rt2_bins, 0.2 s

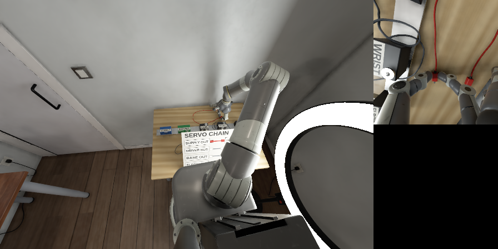R 599 -254 24, 0 0 -100, 98 20 0, 12, tips 0 -20 176, 30 124 157, 0 15 179, -30 124 157. Base. Camera 7 144 940, 52 -10 -85, -19 -98 0

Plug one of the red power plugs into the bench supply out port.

0 128 128 128 128 128 128 255 128 127 128 128 127 129 128 126 126 128 127 129 128 128 128
